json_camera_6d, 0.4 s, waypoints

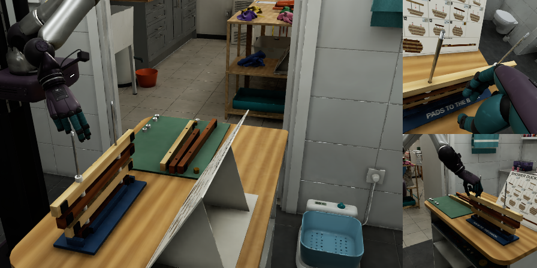R -319 -2 1114, 18 84 51, 47 38 -79, 27, tips 14 26 124, 24 68 125, 7 68 125, -10 40 66, -22 39 60. Base. Camera 689, 0 -90 -44
{"arm": {"position": [-0.319, -0.002, 1.114], "rotation": [0.861, -0.388, 0.327, 0.474, 0.384, -0.793], "gripper": 0.027, "thumb": [0.014, 0.026, 0.124], "index": [0.024, 0.068, 0.125], "middle": [0.007, 0.068, 0.125], "ring": [-0.010, 0.040, 0.066], "little": [-0.022, 0.039, 0.060]}, "base": [0.000, 0.000, 0.000]}

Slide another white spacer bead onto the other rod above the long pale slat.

{"arm": {"position": [-0.283, -0.041, 1.270], "rotation": [0.822, -0.395, 0.411, 0.550, 0.363, -0.752], "gripper": 0.027, "thumb": [0.015, 0.026, 0.124], "index": [0.024, 0.068, 0.125], "middle": [0.007, 0.069, 0.125], "ring": [-0.010, 0.040, 0.066], "little": [-0.021, 0.039, 0.059]}, "base": [0.000, 0.000, 0.000]}
